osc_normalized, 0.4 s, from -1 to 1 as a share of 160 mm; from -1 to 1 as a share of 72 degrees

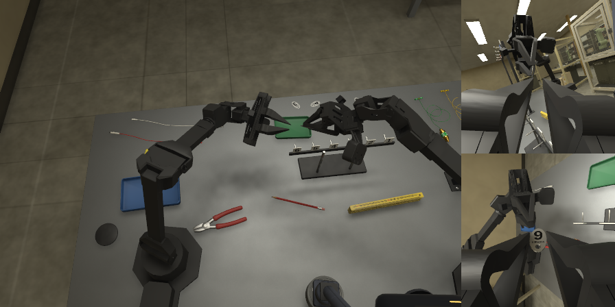R 363 80 331, 14 76 -64, 19 -65 -73, 21. L 380 138 301, -38 -89 26, -87 25 -41, 12. Camera -143 178 1094, 47 11 -87, 11 -99 -7

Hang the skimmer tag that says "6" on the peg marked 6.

[-0.006, 0.008, 0.027, 0.011, -0.001, -0.001, 0.39, -0.029, -0.086, 0.042, -0.009, 0.002, 0.008, 0.62]
